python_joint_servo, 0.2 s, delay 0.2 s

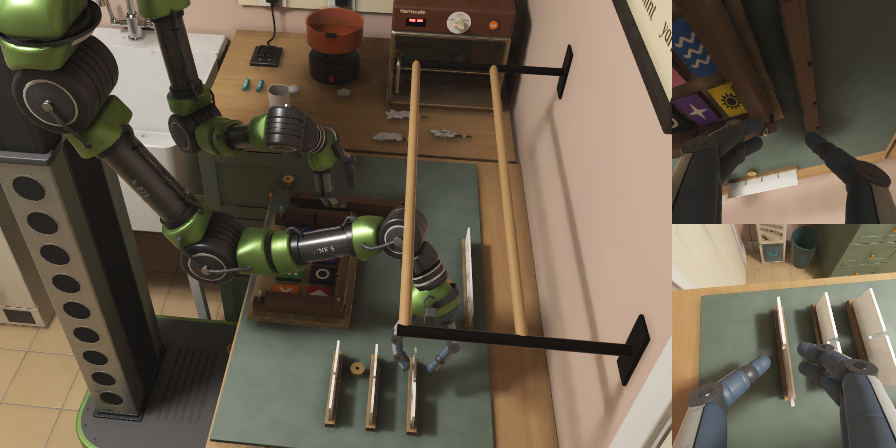R joints 2 24 87 -24 -74 167, 649 -355 85, -11 -50 -86, -99 5 10, 29, tips 0 -24 145, 12 23 146, -12 23 147. L joints -39 3 120 -54 -108 -91, 477 52 105, 37 -3 -93, 37 92 12, 45, tips 0 31 145, 12 -30 147, -12 -30 147. Torso joints 660. Base. Camera 575 -1070 1091, -7 72 -69, 99 11 1
right.servo_j([0.035, 0.421, 1.525, -0.423, -1.297, 2.915])
right.gripper.move(0.029)
right.move_thumb(0.000, -0.024, 0.145)
right.move_index(0.012, 0.023, 0.146)
right.move_middle(-0.012, 0.023, 0.147)
left.servo_j([-0.675, 0.051, 2.098, -0.947, -1.878, -1.595])
left.gripper.move(0.045)
left.move_thumb(0.000, 0.031, 0.145)
left.move_index(0.012, -0.030, 0.147)
left.move_middle(-0.012, -0.030, 0.147)
torso.move(0.660)
base.move(0.000, 0.000, 0.000)

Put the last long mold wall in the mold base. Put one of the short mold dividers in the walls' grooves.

right.servo_j([0.035, 0.421, 1.524, -0.422, -1.296, 2.915])
left.servo_j([-0.586, -0.076, 2.143, -0.862, -1.880, -1.210])
left.move_index(0.012, -0.031, 0.147)
left.move_middle(-0.012, -0.031, 0.146)
base.move(0.000, 0.000, -0.001)
